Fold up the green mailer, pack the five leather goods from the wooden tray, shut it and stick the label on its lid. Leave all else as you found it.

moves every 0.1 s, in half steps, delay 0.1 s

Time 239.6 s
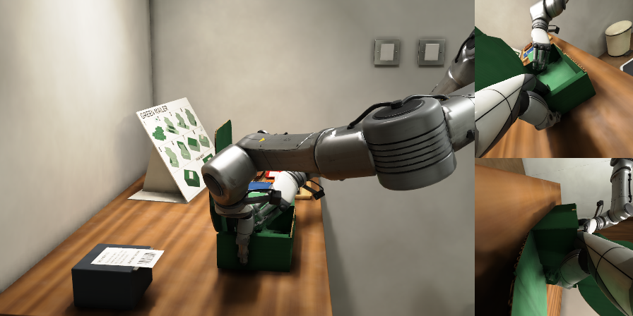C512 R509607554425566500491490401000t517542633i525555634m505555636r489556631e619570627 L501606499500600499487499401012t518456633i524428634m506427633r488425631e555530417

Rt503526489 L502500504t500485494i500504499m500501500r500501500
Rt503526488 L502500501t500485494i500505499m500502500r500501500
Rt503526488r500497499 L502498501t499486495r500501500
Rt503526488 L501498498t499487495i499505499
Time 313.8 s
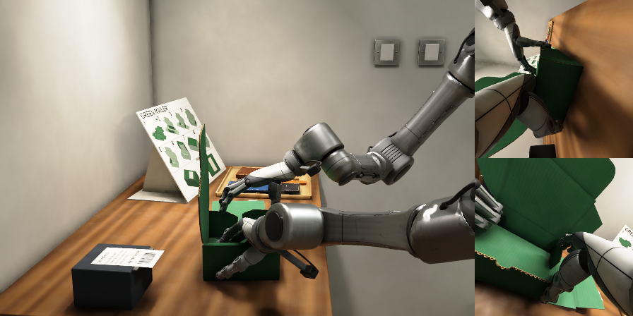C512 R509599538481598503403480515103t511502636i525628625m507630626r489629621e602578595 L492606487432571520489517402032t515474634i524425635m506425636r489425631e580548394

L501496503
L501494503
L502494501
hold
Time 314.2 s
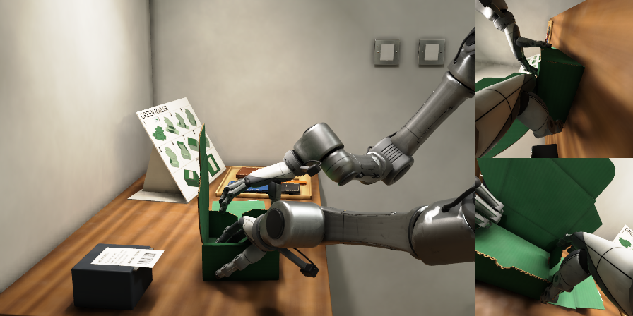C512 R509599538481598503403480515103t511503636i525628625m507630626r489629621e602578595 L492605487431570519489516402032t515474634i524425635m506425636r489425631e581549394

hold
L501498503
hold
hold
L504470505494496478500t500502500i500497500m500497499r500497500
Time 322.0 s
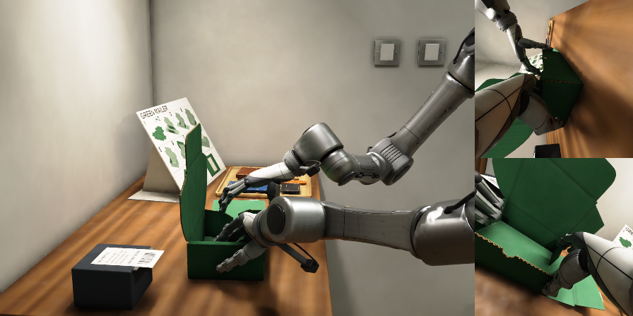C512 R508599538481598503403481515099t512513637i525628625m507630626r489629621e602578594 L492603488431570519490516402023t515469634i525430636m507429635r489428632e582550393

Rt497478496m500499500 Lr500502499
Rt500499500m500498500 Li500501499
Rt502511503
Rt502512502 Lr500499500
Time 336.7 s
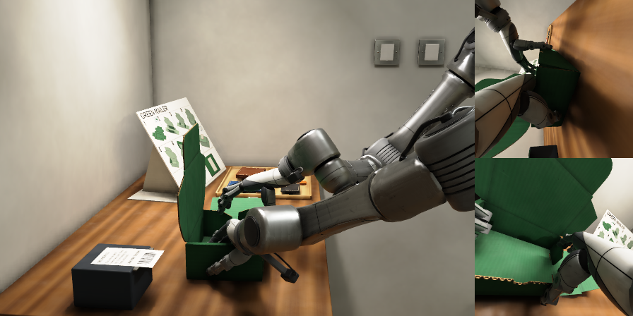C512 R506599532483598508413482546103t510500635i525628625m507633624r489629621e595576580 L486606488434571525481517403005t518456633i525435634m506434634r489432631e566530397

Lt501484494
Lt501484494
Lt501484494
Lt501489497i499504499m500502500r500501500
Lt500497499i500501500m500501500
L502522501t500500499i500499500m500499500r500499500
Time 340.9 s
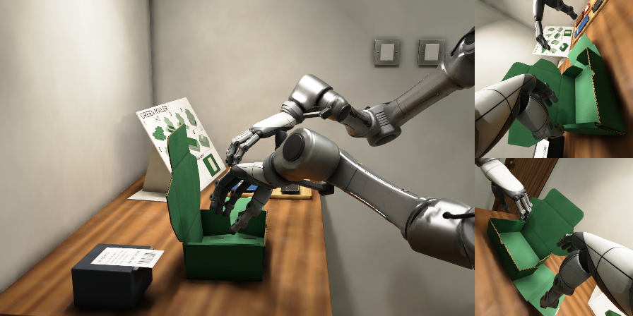C512 R514573558482598489413479455103t510497634i525628625m507630626r489629621e605559630 L496582493449586502541526413048t513481634i525417635m506417635r489417631e584560402

R517482558495436501500 L528494519512448475500
R514486559495436501500 L528498519512448475500
R512486560496436502500e496426535 L528500519512448475500
R513486558496436502500 L528502519512448472500
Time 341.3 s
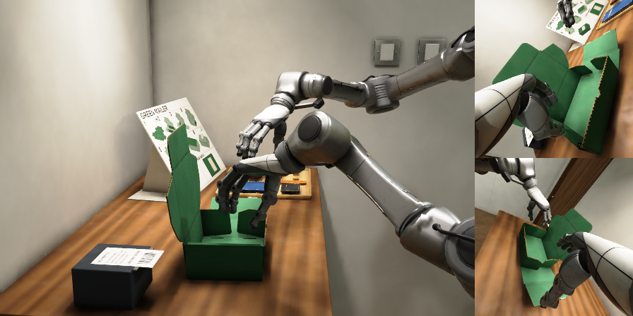C512 R517570570487597481444477420103t510497634i525628625m507630626r489629621e609538647 L502582497467594495575523438048t513481634i525417635m506417635r489417631e586572416

R513486554496434502500 L528504516512448472500
R512486551497436501500 L528506516511448474500e488514569
R509488533498456499500 L528508516511448474500e486508564
R505494512 L526506515511450474500e490508566
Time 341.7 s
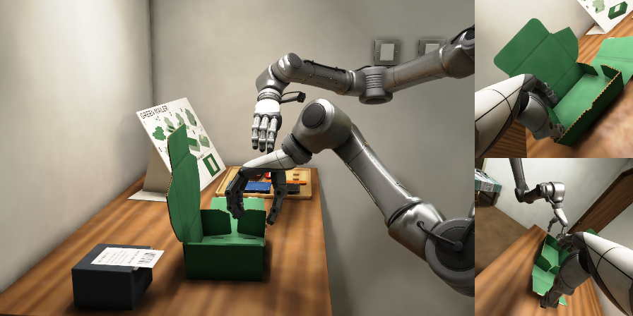C512 R520568581495597474486474404103t510497634i525628625m507630626r489629621e605531648 L508583500489599496596510473048t513481634i525417635m506417635r489417631e585578432

R503498502499496497500 L522502510508466482500
hold
R502498497
hold
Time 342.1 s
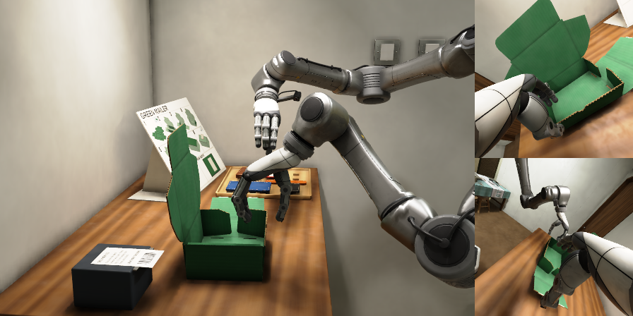C512 R520567582497596473490473404103t510497634i525628625m507630626r489629621e603531647 L512584502499600500600501493048t513481634i525417635m506417635r489417631e585579441

hold
hold
hold
R503498495 L500500496
hold
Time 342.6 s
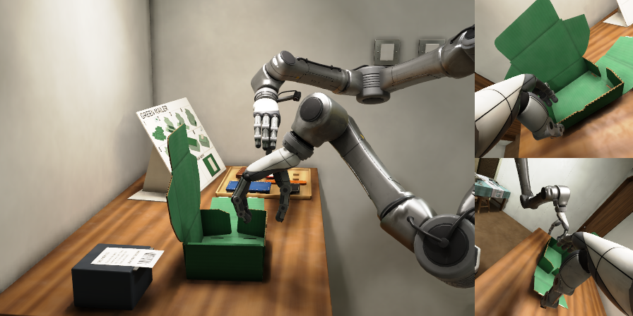C512 R520568582497596474490473404103t510497634i525628625m507630626r489629621e603531647 L512584502499600500600501492048t513481634i525417635m506417635r489417631e585579441

hold
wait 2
Ri500499501
Rt500498500i500495504m500496502r500499501
Rt499496500i500489508m500490506r500494504
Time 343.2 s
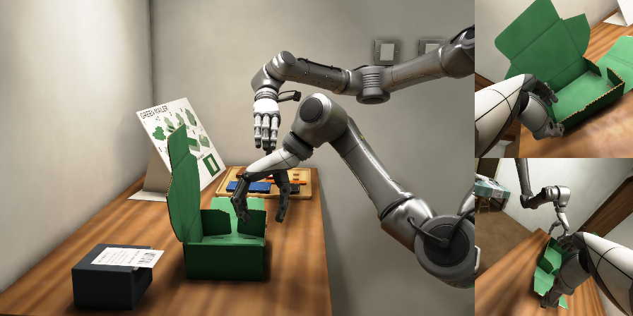C512 R520568582497596474490473404103t510497634i525627625m507630626r489629621e603531647 L511584502499600500600501492048t513481634i525417635m506417635r489417631e585579441

Rt499494499i500487508m500486508r500489508
Ri500488506m500487507r500492506
Ri500494503r500491505
Rr500494503
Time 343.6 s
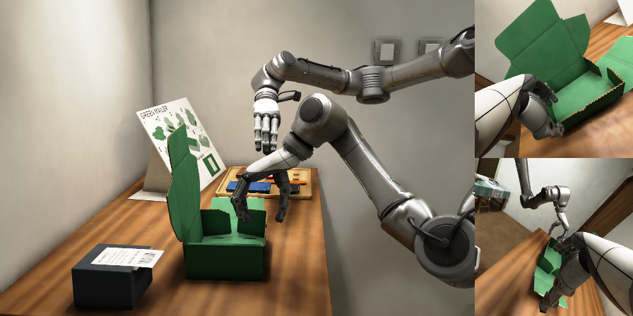C512 R520568582497596474490473404103t509491633i525613634m507614635r489619629e603531647 L511584502499600500600501492048t513481634i525417635m506417635r489417631e585579441

Rt500499500
Rr500498501 Lt500497500
L502522497t501494500i500504500m500504500r500504500
L502554497t501493500i500505500m500505500r500505500
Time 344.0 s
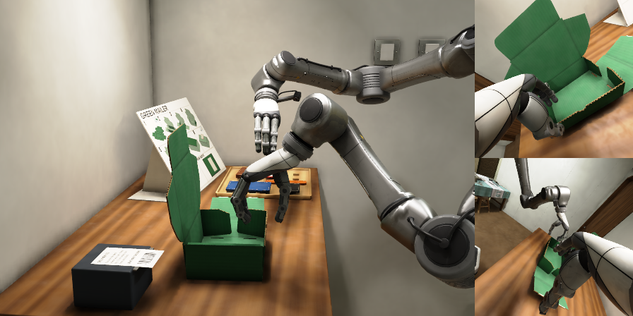C512 R520568582497596474490473404103t509489633i525612635m507613635r489613631e603531647 L511584502499600500600501492046t514480634i525417635m506417635r489417631e585579441

L502570497i500505500m500505500r500505500
L501568498i500505500m500505500r500504500
L503552499t500495499i500503500m500501500r500503500
L504534498t500500499i500501500r499500500
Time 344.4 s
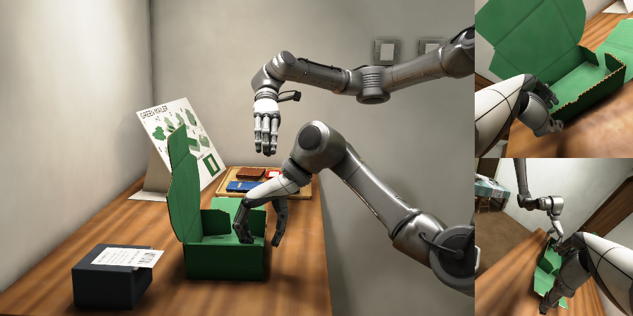C512 R520568582497596474490474404103t509489633i525612635m507613635r489613631e603531647 L511599502500600500600500492034t515474634i525424635m506424635r489423631e591583439

L504516498t500501500m500501500r500501500
L501504498
hold
Li500501500
hold
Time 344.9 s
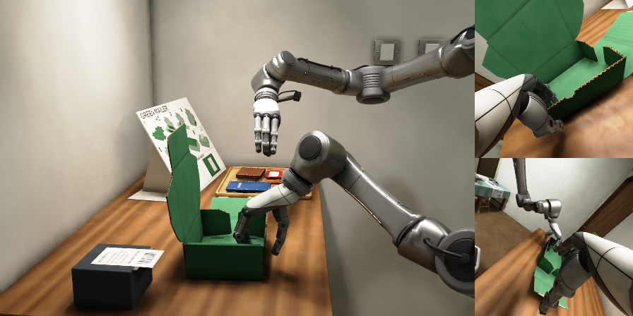C512 R520568582497596474490473404103t509489633i525612635m507613635r489613631e603531647 L511602502499600500600501492033t515474634i525425635m506425635r489425631e593584439

Lt501496500i500504500m500504500r500504500
Lt501495500i500505500r500505500
Li500505500m500505500r500505500
Lt501496500i500505500m500505500r500505500
Lt501496500i500505500m500505500r500505500
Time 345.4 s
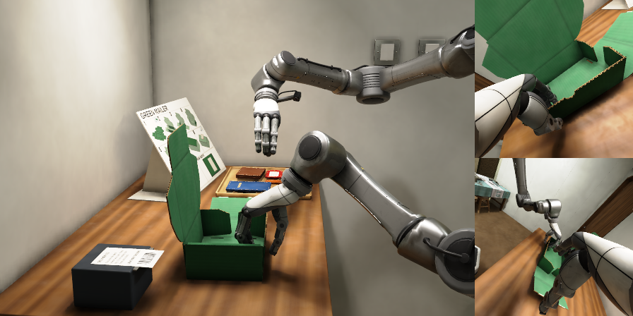C512 R520568582497596474490473404103t509489633i525612635m507613635r489613631e603531647 L511602502499600500600501492023t515469634i525431635m506430635r489430631e593584439

Li500505500m500505500r500505500
Lt501496500i500505500m500505500r500505500
Lt501496500i500505500m500505500r500505500
Lt501496500i500505500m500505500r500505500
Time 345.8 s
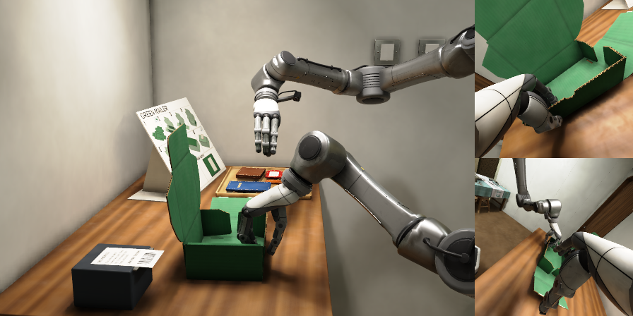C512 R520568582497596474490473404103t509489633i525612635m507613635r489613631e603531647 L511602502499600500600501492011t516464634i525437636m506437635r489437631e593584439

Lt501496500i500506500m500505500r500505500
Lt501496500i500506500m500505500r500505500
Lt501496500m500505500r500504500
Lt500499500i499502499m501500500r500504500
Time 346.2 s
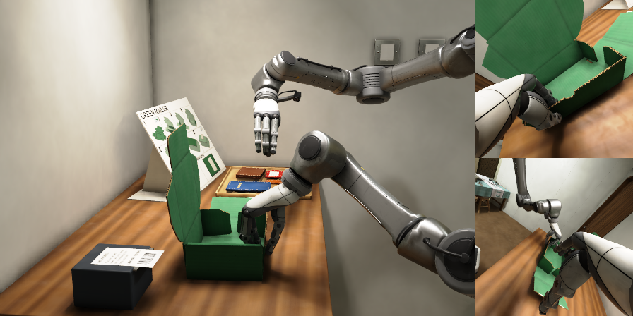C512 R520568582497596474490473404103t509489633i525612635m507613635r489613631e603531647 L511602502499600500600501492001t517460634i525443636m506443636r489443631e593584439

Lt501491496i498506497m500501498r500505500
Lt502482493i498509496m500503497r500503499
Lt502479491i498511495m500505497r500504498
Lt502480492r500505498
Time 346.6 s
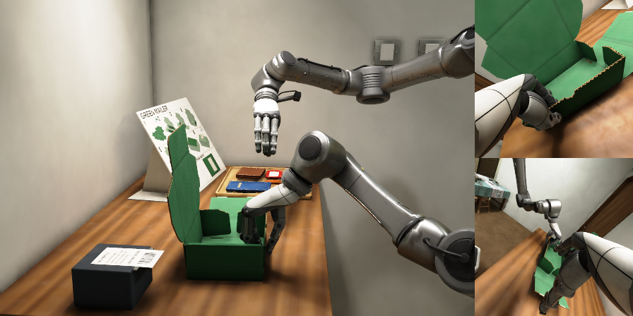C512 R520568582497596474490473404103t509489633i525612635m507613635r489613631e603531647 L511602502499600500600501492000t517459634i525445635m506444634r489445632e593584439

Lt502480493r500504498
Lt502480493
Lt502480492m499503499
Lt502480492
Lt502480492
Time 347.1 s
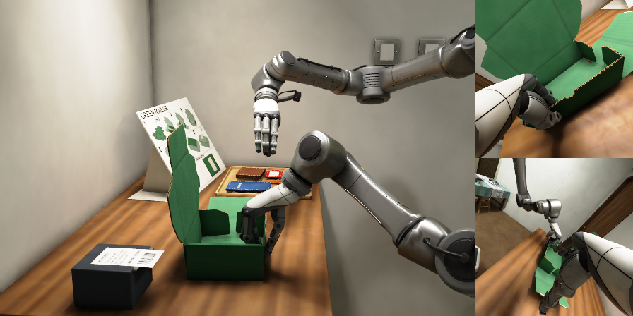C512 R520568582497596474490473404103t509489633i525612635m507613635r489613631e603531647 L511602502499600500600501492000t517459634i525445635m506444634r489445632e593584439

Lt501481492
Lt501481492
Lt501481492
Lt501481492
Rt500502501r500499500 Lt501481492
R501510510497500501500t501505501i500496501m500496500r500496500 L507498500t501481493
R500528528492498502500t501508501i500493501m500492500r500492500 L514498504t501481493
R499540538490498501500t502510500i500491500m500490500r500490500 L523500509t501481493
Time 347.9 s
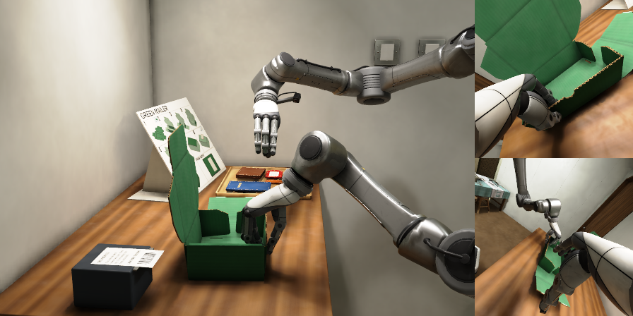C512 R520569583497596472490472405101t509492634i524609636m506610635r489610631e604531647 L512602502499600500600501492000t517459634i525445635m506444634r489445631e593584439

R497540542490498501500i500490499m500490500r500490500 L531498513t501481493
R500530528493498500500i500491500m500490500r500490500 L541498517t501481493
R501510510t501503499i500491500m500490500r500490500 L547498518t501481492e515510506
R501498498500500500500t501506500i500490500m500489500r500490500 L552498518t501481492
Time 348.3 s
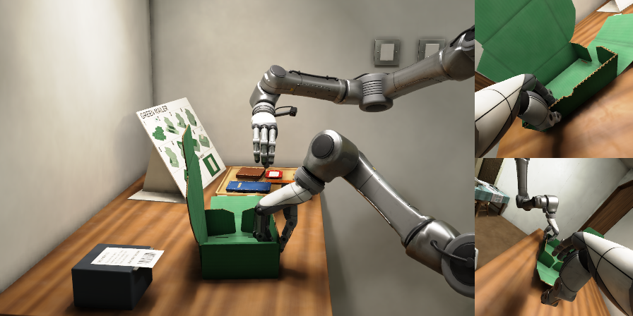C512 R519577591497594465492465407078t511502634i524596636m506596635r489597631e605536646 L519602506499600500600501492000t517459634i525444635m506445634r489447631e596586440

Rt501509500i500490500m500489500r500489500 L554500519t501481492r500502499
R502498497t502510500i501490500m500489500r500489500 L546500520t500481492
Rt502511500i500489500m500490500r500489500 L540498518t500481493
Rt502511501i500493500m500495500r500495500 L531498513t500482493
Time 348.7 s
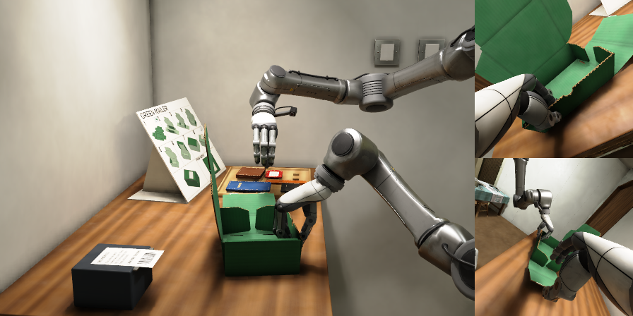C512 R519577590497594465492465407054t512513634i525583636m506582635r489582631e605536646 L530602510499600500600501493000t517458633i525443635m506445634r489447631e601589442

Rt502510501i500495500m500495500r500495500 L523500509t500482493
Rt500501500m500498500 L512500503t500481493
Rt501512497i499490498m500493499 L505498499t500481493
Rt500502500i500498500m500498500 Lt500481493
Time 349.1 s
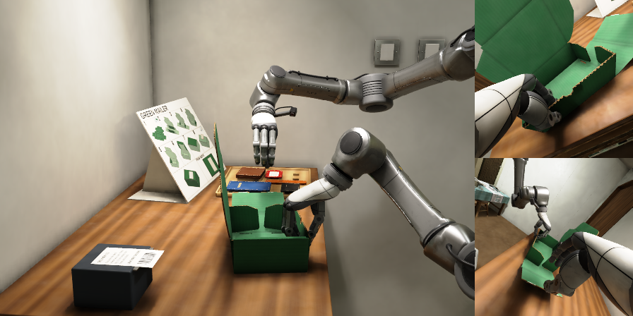C512 R519577590497594465492465407038t514522634i525576636m506576635r489576631e605536646 L533602512499600500600501493000t517458634i525444635m506445634r489447631e604590444

Rt500503500i500499500m500499500 Lt500481492
Ri501504501m500502500 Lt500481492
Rm500501500 L503498499500504500500t500482492
L503498499500510500500t500482493
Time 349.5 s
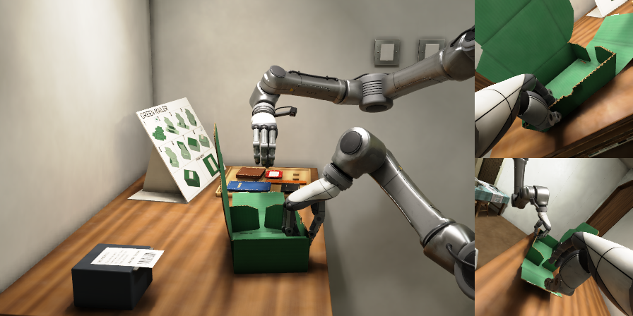C512 R519577590497594465492465407032t515526634i525574635m506575635r489576631e605536646 L533602512499600500600501492000t517458634i525444635m506445634r489447631e604590444

L501500498500514500500t500482493
L502500497500518500500t500482493
L502498497500520500500t500482493
L502498497500518500500t500481493
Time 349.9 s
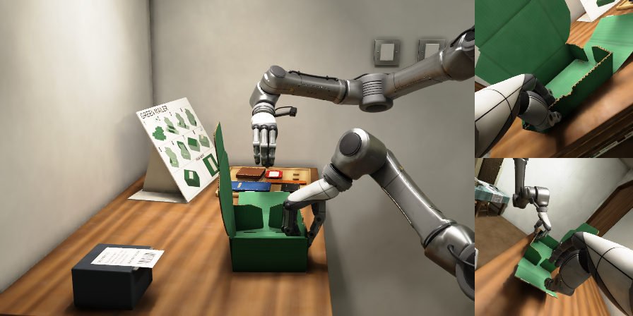C512 R519577590497594465492465407032t515526634i525575636m506575635r489576631e605536646 L534602512499600500598501481000t517458633i525443635m506445634r489447630e603589441

L501498498501518498500t500481493i497513495
L501498498501516498500t499482493i497512495e487490479
L501498498500510500500t499482493
Lt499482493
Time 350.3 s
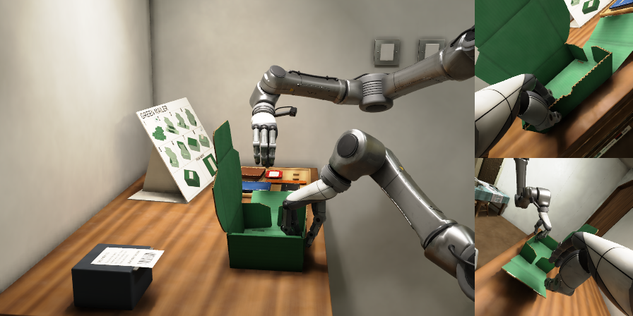C512 R519577591497594465492465407032t515526634i525575636m506575635r489576631e605536646 L533602512500600500595500469000t517458634i525443636m506445634r489448630e601588437

L501498498502498501500t499482493
L501498498502490501500t499482493
L503498499500488500500t499482493
L503500499500490500500t499482493
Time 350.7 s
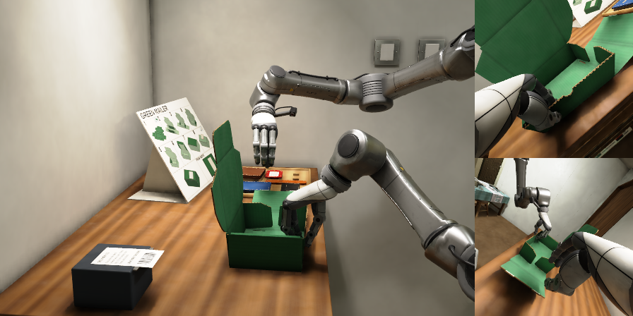C512 R519577590497594465492465407032t515526634i525575636m506575635r489576631e605536646 L533602512499600500596501473000t517458634i525444635m506445634r489447631e602588437

L501500498500494500500t499482493
Lt499482493r500503499
Lt499482493
Lt499482493
Lt499482493i498511496
R517518514495504501500 Lt499482493
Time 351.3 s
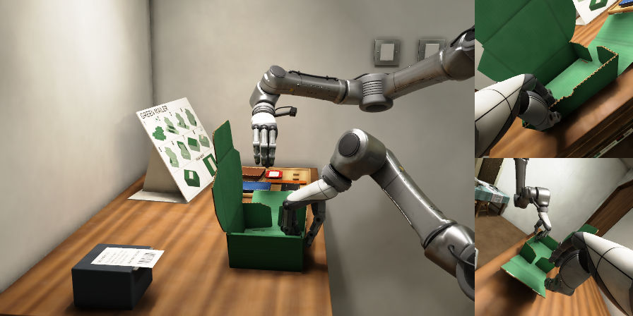C512 R519577591497594465492465407032t515526634i525575636m506575635r489576631e605536646 L533602512499600500597501476000t517459634i525444635m506445634r489447631e602588438

R536546537490510501500 L502500497t498482493r500504498
R545566549485512503500 L503502499t498482493
R542572547482512503500 Lt498482493
R529582530480508502500e529548486 Lt498482493
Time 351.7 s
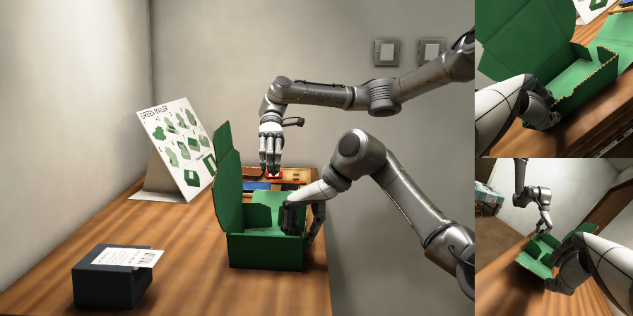C512 R525585597494591459487459410032t515526634i525575636m506575635r489576631e614542648 L533602512499600500597501477000t517459634i525444636m506445634r489447631e602588438

R513592510477504503500e499554465 L502504497t498482493
R502572485475502504500 Lt498482493
R497536466474500506500 Lt498482493
R495500460478500506500 Lt498482493m500502499
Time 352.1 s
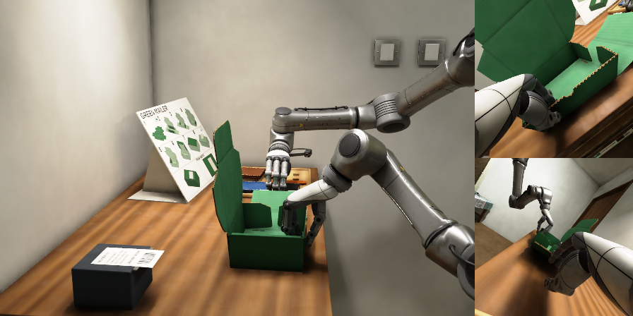C512 R528603600489582444485443419032t515526634i525575636m506575635r489576631e617553643 L534602512499600500597501477000t517459634i525444636m506445634r489447631e602588438

R496476459482500503500 Lt498481493
R497456450485498503500m500504501 Lt498481493
R494442439485498503500 Lt498481493
R491446435487500502500m501504502e496504495 Lt498481492
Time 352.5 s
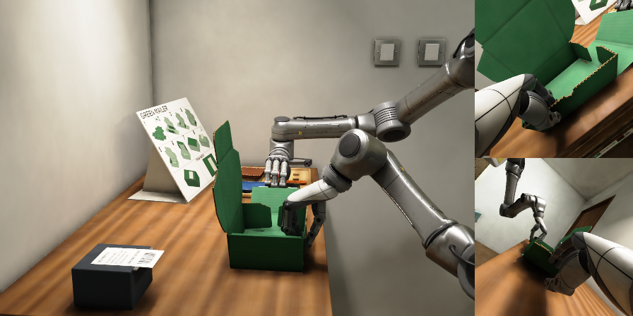C512 R527598591487572432487431429031t515526634i525575636m506573634r489576631e616558639 L533602512499600500597501477000t517459634i525444636m506445634r489447630e602588438

R493462440492500502500 Lt498481492
R493472443492500502500 Lt498481492
R493476443492500502500 Lt498482493
R493480440490500501500 Lt498481493
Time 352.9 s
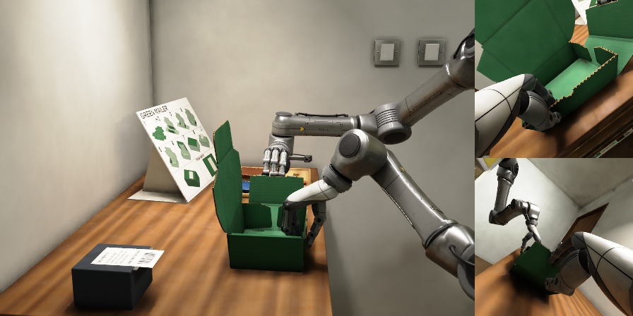C512 R525589578486566426488425435033t515526634i525575636m507577636r489576631e616559637 L534602512499600500597501477000t517459634i525444636m506445634r489447630e602588438

R493486436487498502500 Lt497481493
R493498440489500503500m500500499 Lt497481493
R493506448491500504500m500499499e485518470 Lt497481493
R498508464493500500500 Lt497481493
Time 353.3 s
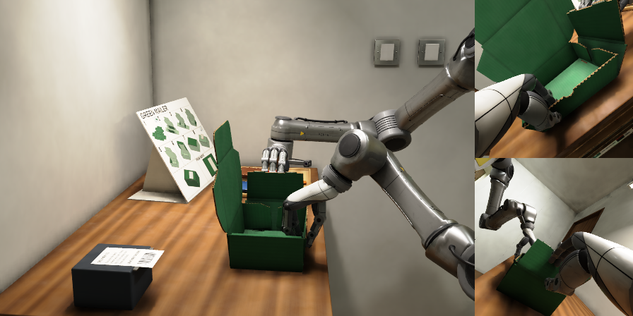C512 R523587566485559421489420442033t515526634i525575636m507576636r489576631e614564631 L534602512499600500597501477000t517459634i525445636m506445634r489447630e602588438

Lt497481493
R500500496 Lt497481493i498510496
Lt497481493
Lt497481493
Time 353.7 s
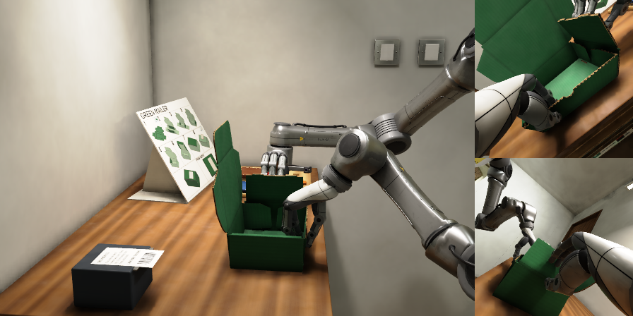C512 R523588561485557419489418444032t515527634i525575636m507575635r489576631e613566629 L534602512499600500597501477000t517459634i525445636m506445634r489447630e602588438

Ri499500499 Lt497481493m500501500
R500500493502500501500 Lt497481493
R497510482503498502500 Lt497481493
R494518471507498500500 Lt497481493
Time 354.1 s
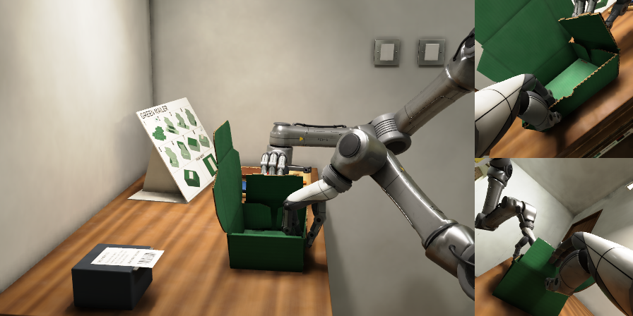C512 R522588561485557419489418444032t515527634i524574635m507575635r489576631e613566629 L534602512499600500597501477000t517459634i525445636m506445634r489447630e602588438

R495520472518500497500i500500501 Lt497481493
R493516475529500494500 Lt497481493
R479514476538500494500 Lt497481492
R466512478538500494500i500498500 Lt497482493
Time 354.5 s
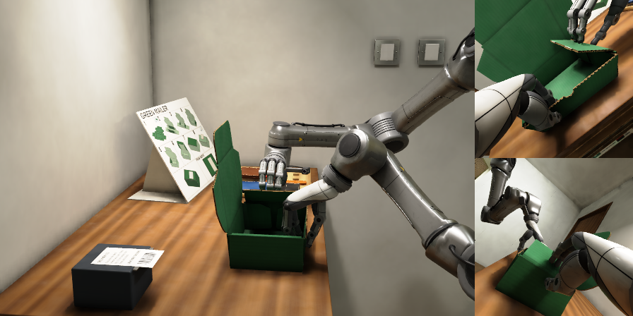C512 R521592556487566426488425435033t515527634i524576636m507576635r489576631e610564628 L534602512499600500597501477000t517459634i526444636m506445634r489447630e602588438

R477506487i500499500m499498500 Lt497482493
R493502496507502500500e488486505 Lt497482493
Re497494505 Lt497482493
Rm499497500 Lt496482493
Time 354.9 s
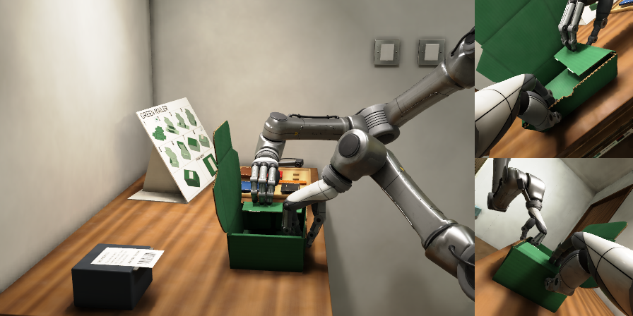C512 R517594554489578438487438423033t515526634i524575636m507576635r489576631e604558629 L533602512499600500597501477000t517459634i526444636m506445634r489447630e602588438

Ri501500499 Lt496482493r500504498
Lt496482493
Rm500496500 Lt496482493
R500500496508500498500t500501501i500499501m500498500r500498500 Lt498475489i496514493m500504498
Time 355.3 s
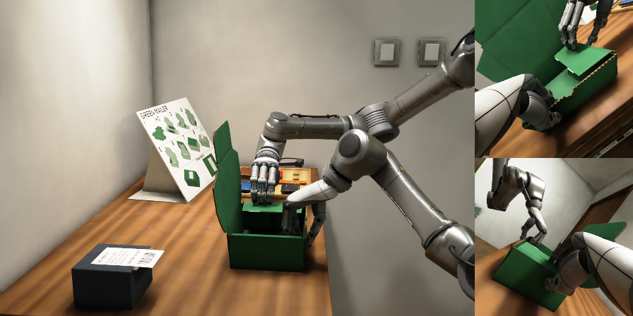C512 R516594554489578439487438423033t515526634i525575635m506576636r489576631e604558630 L533602512499600500597501477000t517459634i526444636m506445634r488448630e602589438

R497506489532498493500t501504501i499497501m500499500r500495500 L500502500t500463481i494521489m500507496r501506497
R495510481554498490500t500499500i499496500 L498502499t501462480i495522489m500507496
R495514481559498490500t500504499i500498499m500498499r500495500 L497502498t501462479m499508496
R497520485556500491500t501510498i500497499m500497499 Lt501461479m499507497
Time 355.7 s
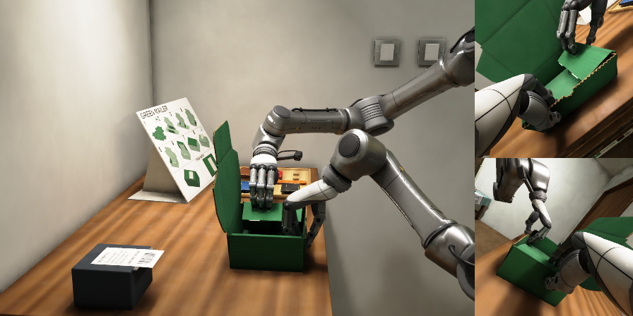C512 R516596553493590457485456411031t515527635i525573636m506575636r489571631e599551632 L533602512499600500597501477000t517459634i525445635m507446634r489448630e602588438

R500526488548500493500t501510498r500499500 Lt501462480
R501528491538500494500t500508499r500499500 L497502501t501462479i495522488m500507496
R502532492528500495500t500507499i500498500r500498500 Lt501462479
R502530497520500498500t500507499i500497500m500499500 Lt501461479i495521489
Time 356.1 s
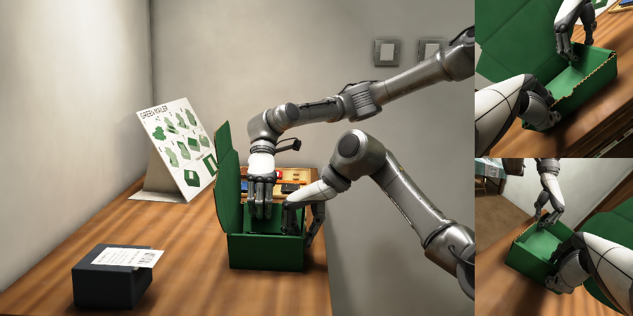C512 R515601553498600491484490402025t515530634i525571635m506573635r489570631e589541630 L533602512499600500597501477000t517459634i525445635m506446634r489448630e602588439

R504524509510500499500t500510498i500496500m500498500r500498499 L500502500t500461479m499506497
R505514515t500511497i499496499m500497499r500497499 Lt500461479
R506506510t500510497i499495498m500497499 Lt501461479
R503504506t499509498i499492498m500496499 Lt500461479r500506497
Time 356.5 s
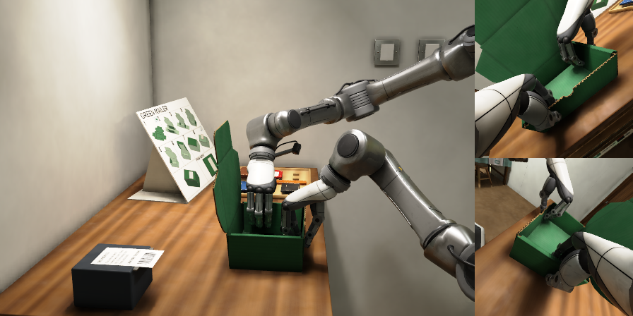C512 R515605554499600500484500401020t516535633i525570635m506572635r489570631e588541628 L533602512499600500597501477000t517459634i525445635m506446634r489448630e602588439

R502500504t499509498i499491498m500495499r500496499 Lt500462479
Rt499510497i499490498 Lt500462479
R502500504t499512496i499489497m500495498 Lt500462479
R502498504t499514496m500494498r500496499 Lt500462479
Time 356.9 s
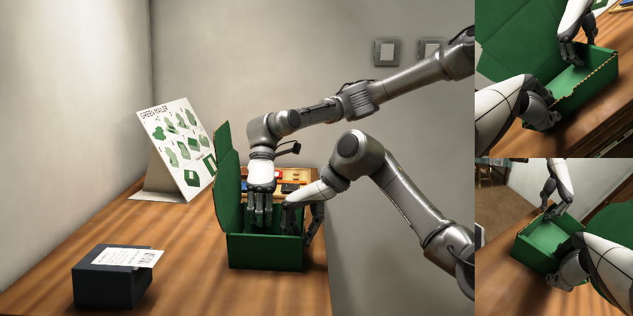C512 R516605554499600500484500401018t516535634i525570635m506571635r489569631e588541628 L533602512499600500597501477000t517458633i525445635m506446634r489448630e602588439

R503498502t499515495i499489497r500495499 Lt500462479m500507496
Rt499516495i499488497 Lt500462480
R502500501t499517494m500494498 Lt500462479
R503500499t499518494i498488496m500494498r500495499 Lt500462480
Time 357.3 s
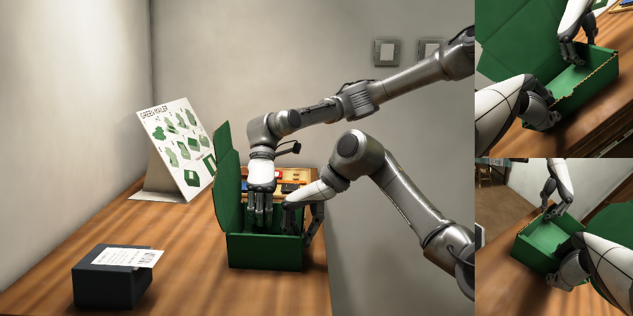C512 R516605554499600500484500401016t516536633i525568635m506569635r489568631e588541629 L533602512499600500597501476000t517458633i525445635m507446634r489448630e602588439

R503502499t499519493i498488496 Lt500462480
Rt499521493i498487496m500494498 Lt500462480
R501502498t499522492r500495499 Lt500462480m499507497
R502504497t499523492 Lt500462480r500507496
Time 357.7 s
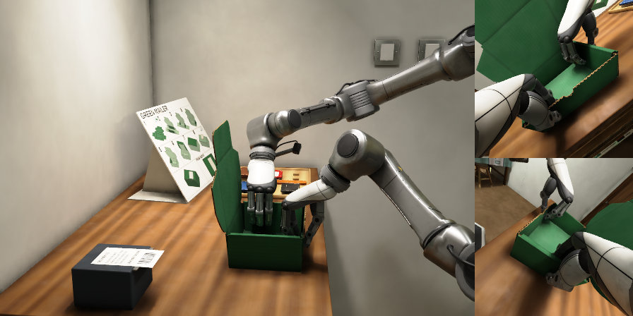C512 R516605554499600500484500401014t516537633i525566635m506567634r489566631e588541629 L533602512499600500597501476000t517458633i525445635m507446634r489448630e602588439

R502504497t499524491i499487496m500494498 Lt500462479
Rt499525490r500495498 Lt500462480
R502506497t499526489i498488495 Lt500462480m500507496r500506497
Rt499527489i498488495m500495498 Lt500462480
